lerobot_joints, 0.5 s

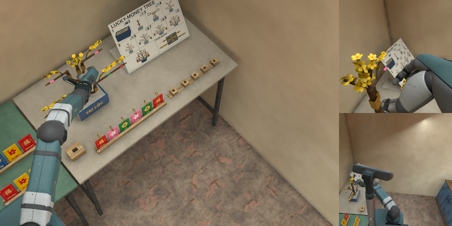R joints -43 72 63 -15 61, 626 587 352, 4 76 -64, 100 -2 4, 21, tips 15 21 124, 15 72 125, 6 43 71. Torso joints 880. Base. Camera 144 -592 2172, 31 37 -88, 76 -65 -1
{"j1.pos": -43.5, "j2.pos": 71.9, "j3.pos": 62.7, "j4.pos": -15.2, "j5.pos": 61.2, "grip.pos": 22, "thumb_x.pos": 15.3, "thumb_y.pos": 21.4, "thumb_z.pos": 124.3, "index_x.pos": 15.1, "index_y.pos": 71.9, "index_z.pos": 125.3, "middle_x.pos": 6.3, "middle_y.pos": 43.3, "middle_z.pos": 70.9, "t1.pos": 879.6, "forward.pos": 0.0, "left.pos": 0.0, "turn_left.pos": 0.0}

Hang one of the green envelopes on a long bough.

{"j1.pos": -37.5, "j2.pos": 76.3, "j3.pos": 71.5, "j4.pos": -28.3, "j5.pos": 62.2, "grip.pos": 22, "thumb_x.pos": 15.3, "thumb_y.pos": 21.4, "thumb_z.pos": 124.3, "index_x.pos": 15.0, "index_y.pos": 71.8, "index_z.pos": 125.4, "middle_x.pos": 6.3, "middle_y.pos": 43.3, "middle_z.pos": 74.1, "t1.pos": 879.6, "forward.pos": 0.0, "left.pos": 0.0, "turn_left.pos": 0.0}
